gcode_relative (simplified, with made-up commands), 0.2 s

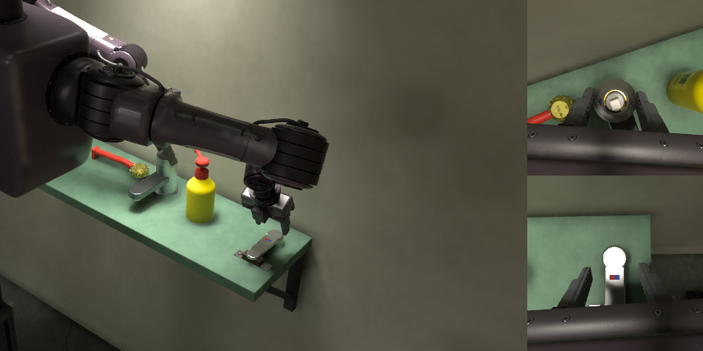R 490 -315 70, 43 3 -90, 7 -100 0, 60. L 520 32 108, 37 -16 -92, -40 -92 0, 53. Base. Camera -604 -906 971, 74 42 -53, 55 -83 9

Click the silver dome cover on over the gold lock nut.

T1 G91 G1 X-0.5 Y0.0 Z0.3
T2 G91 G1 X-1.2 Y-0.1 Z-4.5 A0.0 B0.0 C0.0 S41.8
